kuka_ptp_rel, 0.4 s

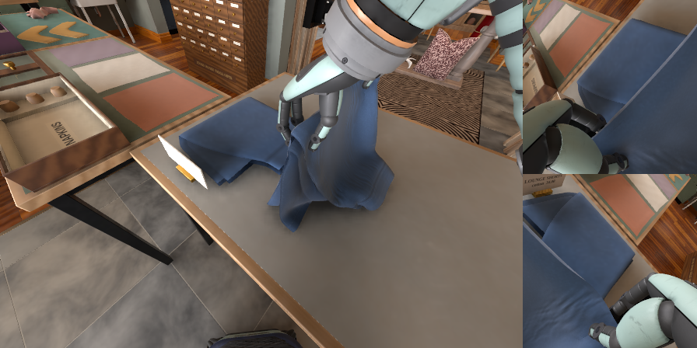R joints 107 62 -33 78 140 -137 48, 629 -237 189, -18 -18 -97, 68 68 -26, 1, tips 19 35 103, 13 51 105, 3 47 104. L joints 162 25 -100 81 160 -114 162, 483 -96 172, -18 -18 -97, -68 -68 26, 3, tips 13 -33 104, 21 -49 105, 3 -49 105. Torso joints 52. Base. Head -5 27. Camera 306 -10 335, 61 -8 -79, -8 -100 4

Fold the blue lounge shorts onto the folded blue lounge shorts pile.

R: PTP_REL {A1 0.83, A2 -0.30, A3 3.05, A4 -0.59, A5 -2.18, A6 2.44, A7 -1.76}
R: GRIP(0.3)
L: PTP_REL {A1 3.26, A2 -1.29, A3 -1.95, A4 -2.49, A5 1.55, A6 -4.39, A7 0.01}
L: GRIP(0.0)
